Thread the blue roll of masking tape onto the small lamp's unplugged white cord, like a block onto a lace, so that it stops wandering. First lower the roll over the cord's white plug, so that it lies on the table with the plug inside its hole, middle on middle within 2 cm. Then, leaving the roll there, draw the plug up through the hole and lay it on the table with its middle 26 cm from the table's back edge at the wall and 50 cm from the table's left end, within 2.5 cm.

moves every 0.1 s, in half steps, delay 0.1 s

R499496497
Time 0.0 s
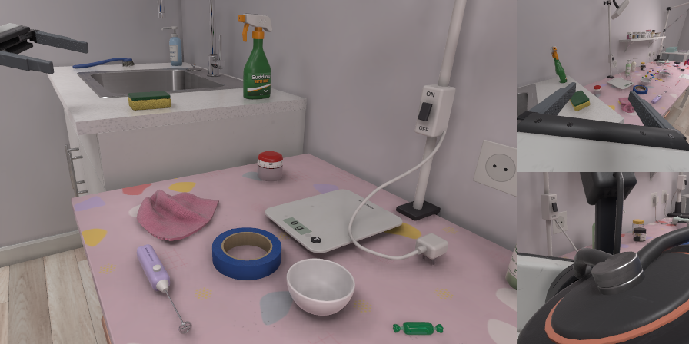C521 R399517462598516490486522403128

R506492492508504502500
R516488481520510505500
R530484466535520511500
R542480456548528515500
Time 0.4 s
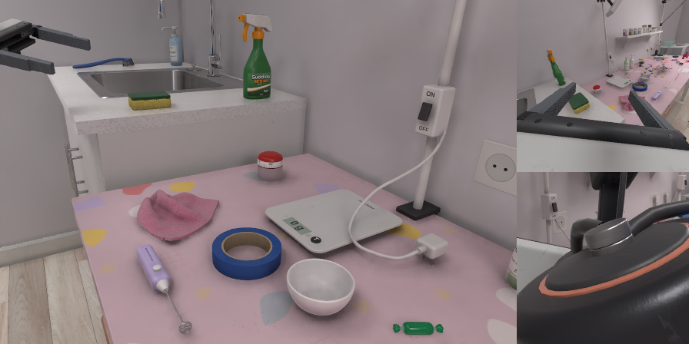C521 R401516459597520487481530406128

R549480451557534515500
R551480447561538512500
R549484446562542511500
R548486448560544510500
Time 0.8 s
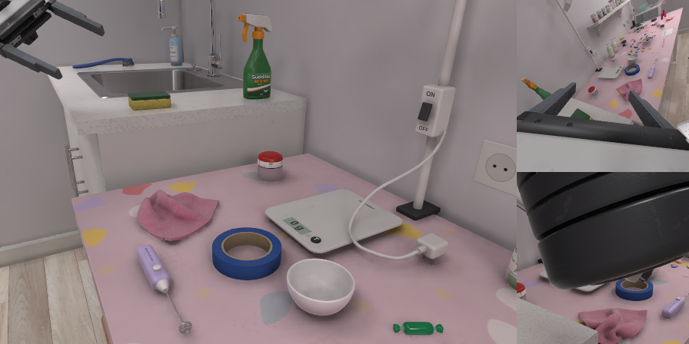C521 R411513449589537475456560433128

R547490450559546507500
R546492452558548504500
R543496454555550503500
R543498454554550500500
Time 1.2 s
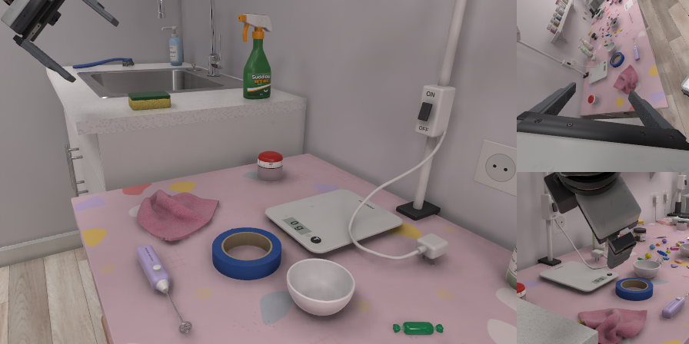C521 R422512438575556465437577487128

R542500456554552500500
R542502456552554499500
R541506458550556498500
R541508458549556495500
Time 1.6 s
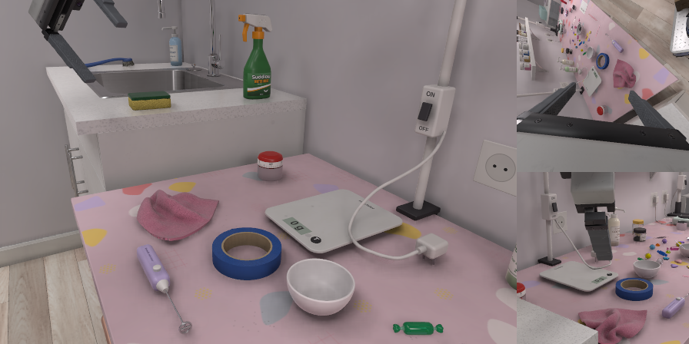C521 R431513430562569462443572539128

R539508457547556494500
R538510459545558495500
R539512461545560495500
R538516463543560495500
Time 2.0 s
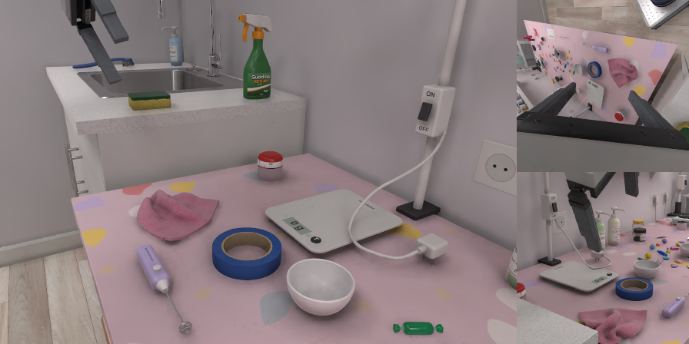C521 R439515423550578463466557575128

R538516463542562492500
R538518463541562494500
R538520463541562494500
R538522463539562493500
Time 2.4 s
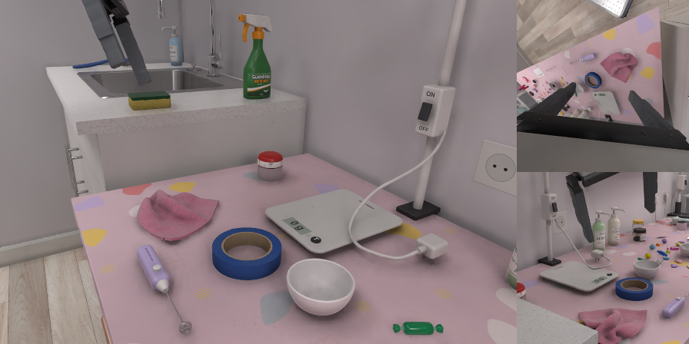C521 R448521414537588470512528595128

R537522465537564494500
R539524466537566494500
R539526466535566493500
R537528465534566495500
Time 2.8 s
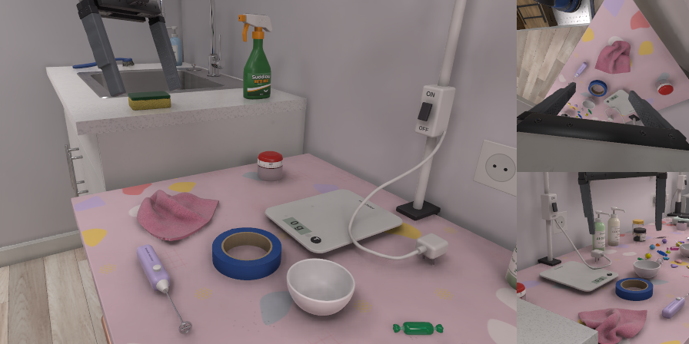C521 R456526407528593479555502583128

R537530467534566495500
R538530468534566495500
R538532468532566494500
R538532468531566495500
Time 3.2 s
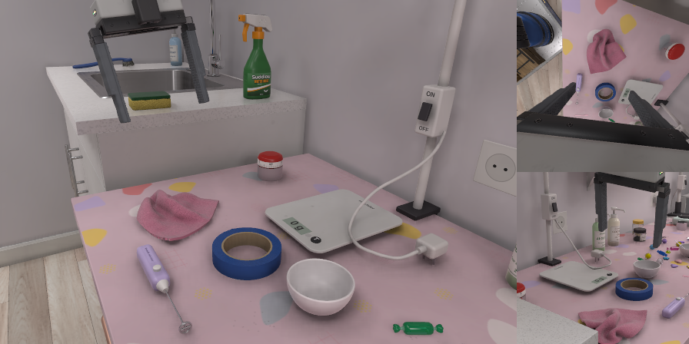C521 R463533402524596488584486552128

R538536468531566495500
R541538467531568495500
R541538467531568495500
R541538467533568496500
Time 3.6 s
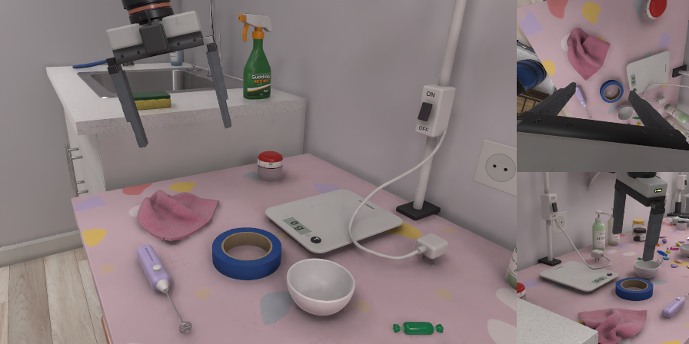C521 R473542395523597500597477497128

R540542469532566498500
R540542469532566498500
R541544467530568497500
R541544467530568497500
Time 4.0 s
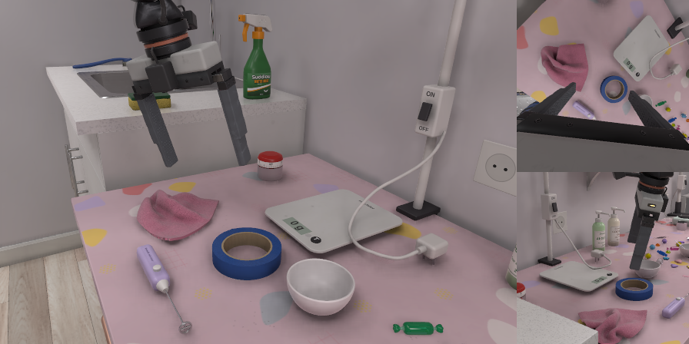C521 R482552388527596510583483447128

R540546469530564499500
R537542471530558499500
R528534476523548498500
R520524483516534499500
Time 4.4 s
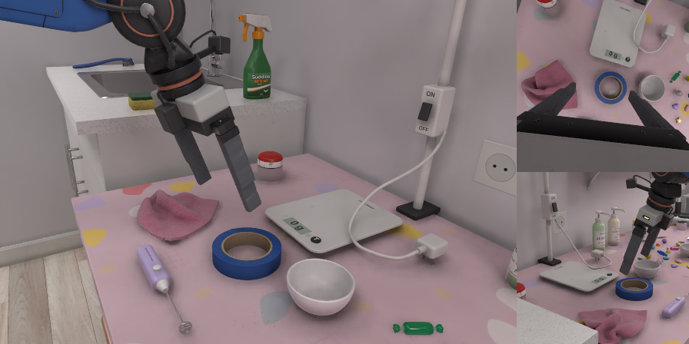C521 R489560383532593517557495418128

R510512489510520498500
R503502495
hold
hold
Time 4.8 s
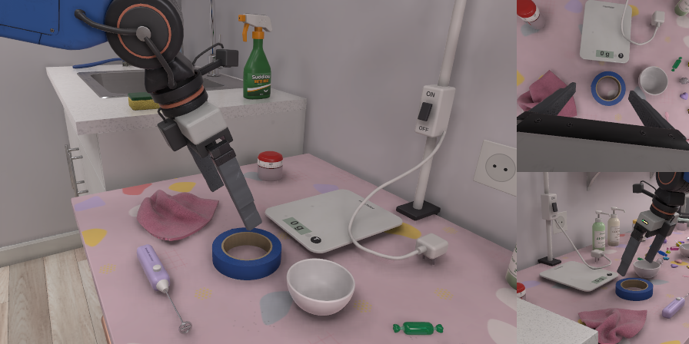C521 R491563382535592518546500411128

R498496499500500500500
hold
R499500497
R505518489500502500500
R509540482500504500500
R512554481500506500500
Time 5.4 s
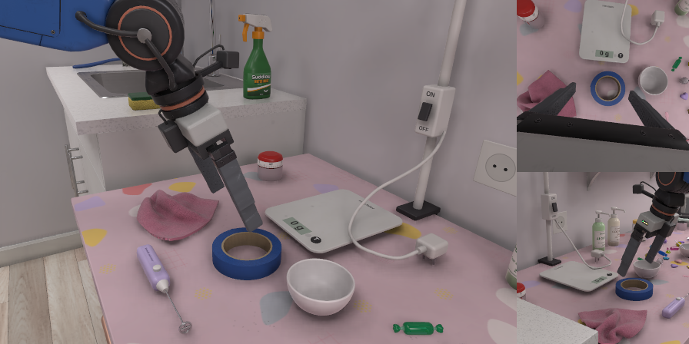C521 R492566380535592518545500411128

R514556485500506500500
R513554491
R513548497
R511538501
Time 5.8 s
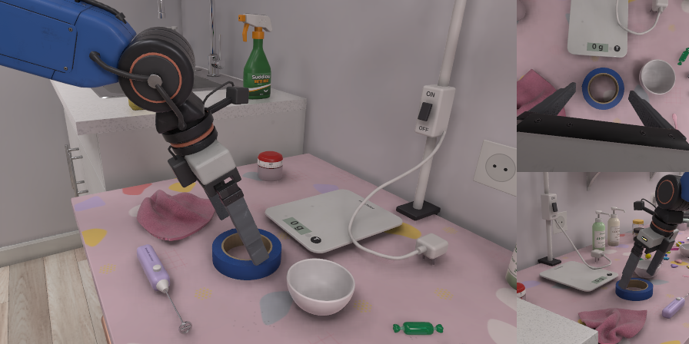C521 R495577378535592517543501410128

R510530503
R504516502
R500504500
hold
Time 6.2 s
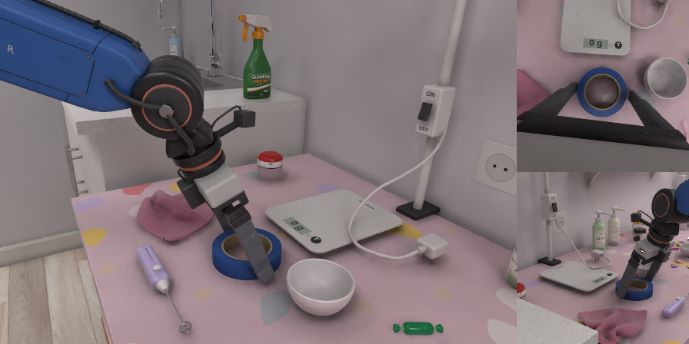C521 R497584379535592517543500410128

R498496499500500500460
R498496499500500500460
R498496499500500500460
hold
R496494498500500500460
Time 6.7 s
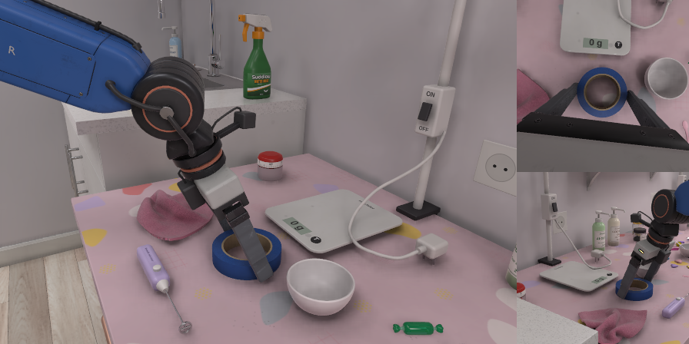C521 R497584379535592517543500410111

R496494498500500500490
R498496499500500500490
R498496499500500500490
hold
hold
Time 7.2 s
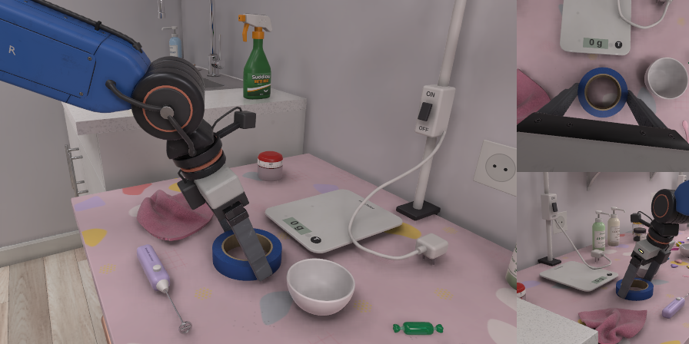C521 R497584379535592517543500410111

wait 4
R498494499
R496490498
hold
hold
hold
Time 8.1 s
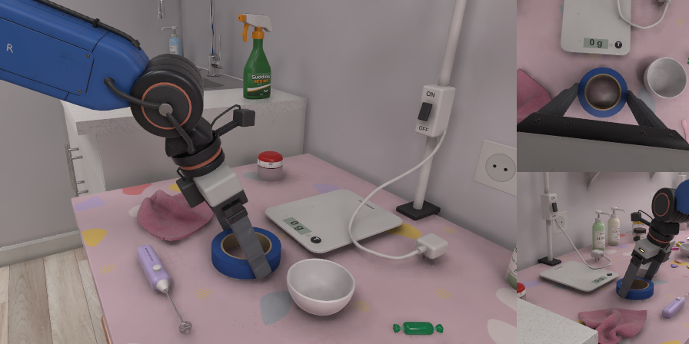C521 R497583378535592517543500410111

R503474499
R507450499
R516428499
R525420499
R546422498
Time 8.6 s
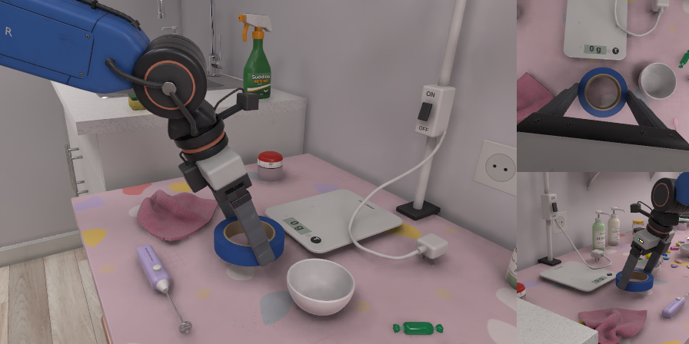C521 R498575379535592517543500410111

R563434498501498498500
R585456500501494498500
R598474500502492496500
R605488501502494496500
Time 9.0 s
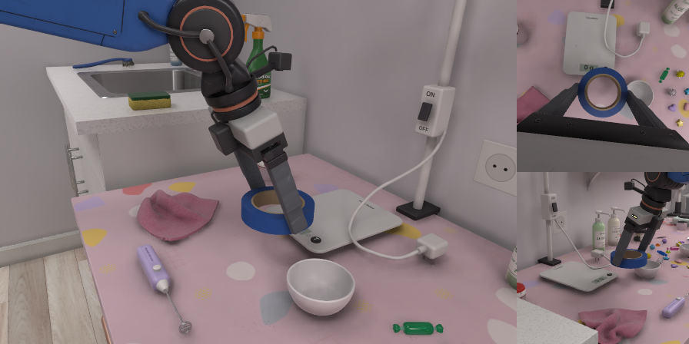C521 R511563378534592517544500410111

R606494499500494496500
R606496499499494497500
R607498500501494498500
R605500501502494496500
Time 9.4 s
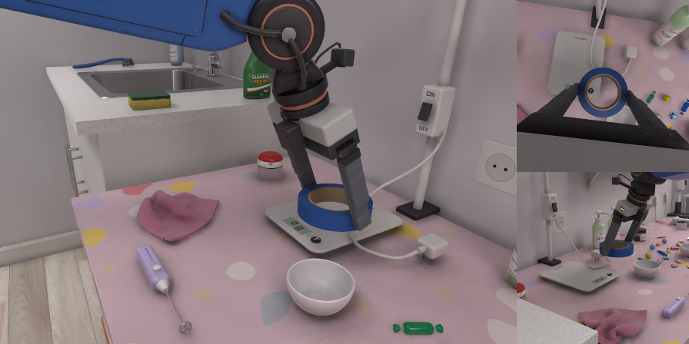C521 R536562378534592519549500413111

R600502501502494496500
R588506499
R579508499
R574510499
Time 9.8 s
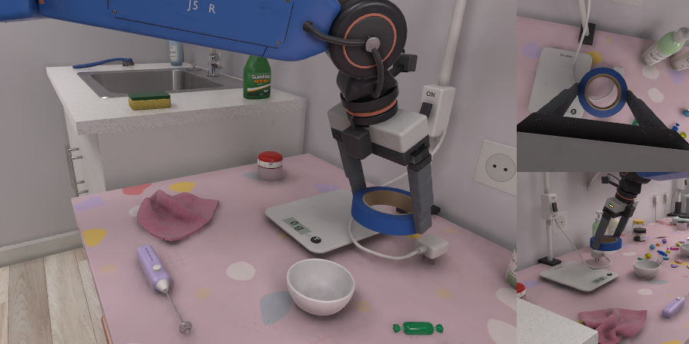C521 R556564379534592521552500415111

R570512499
R556512499
R540508500
R521502499
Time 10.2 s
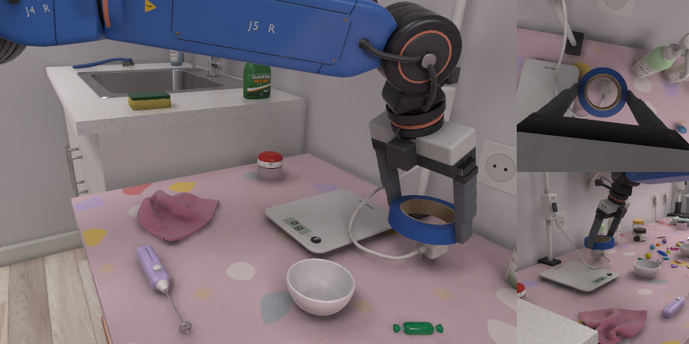C521 R569567379534592521552500415111

hold
R498494499
hold
R498500499
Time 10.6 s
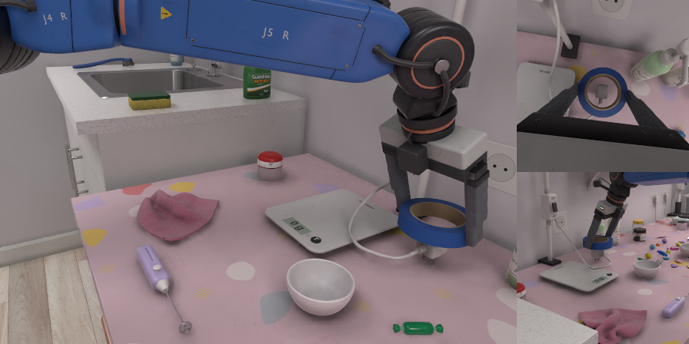C521 R571568379535591521552500414111

R496514498
R496532496499498502500
R496540496495498506500
R497540496493498510500
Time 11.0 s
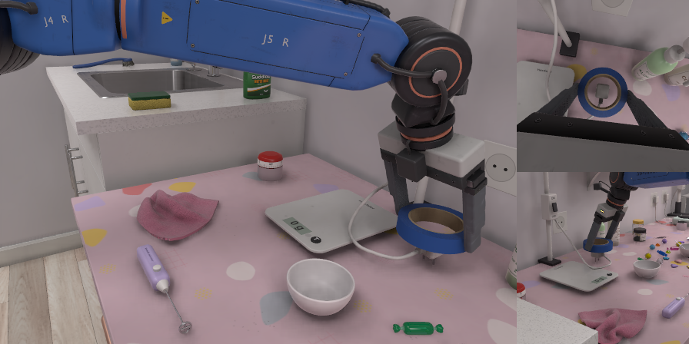C521 R571573378534592521553500415111

R497532496493500510500
R496526496496500507500
R495520493
R495518493500500500514
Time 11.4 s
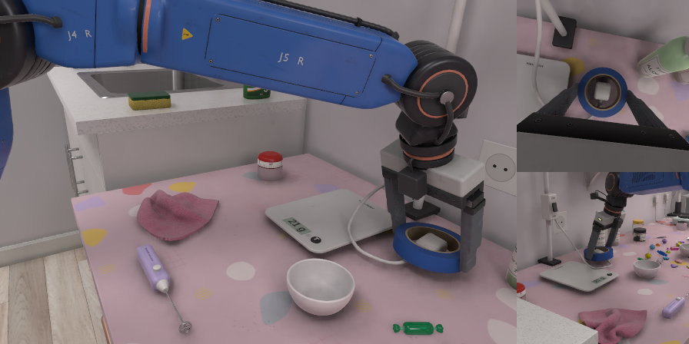C521 R570579378528594517553500415111

R496508494
hold
R498498499
R498492499
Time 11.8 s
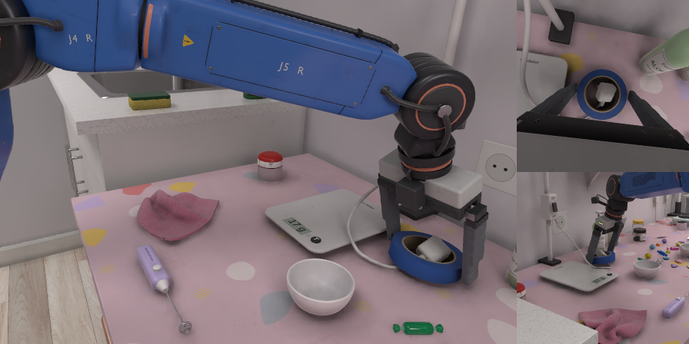C521 R570582377528594517553500415125

R498474499
R498454499501500503500
R495444497504498509500
R496450494510496516460
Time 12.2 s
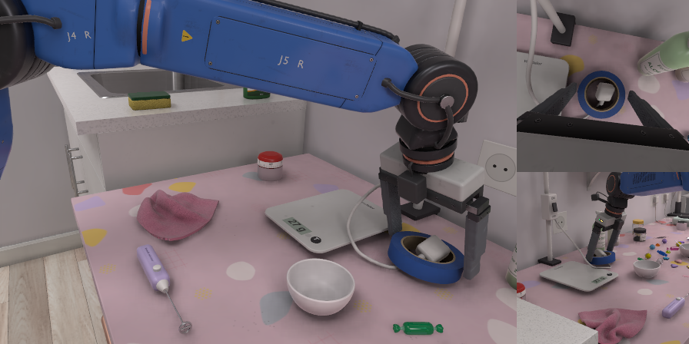C521 R570577377527595518553501415125

R495460493513496522460
R495468493513496522460
R496480496509498513500
hold
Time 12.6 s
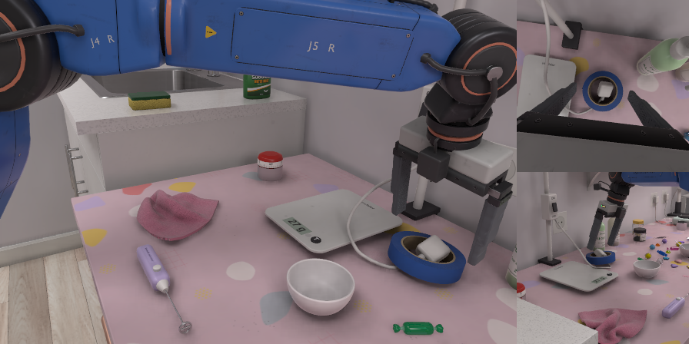C521 R569571376514596525554514417125

R498494499500500500460
R498494499500500500467
hold
hold
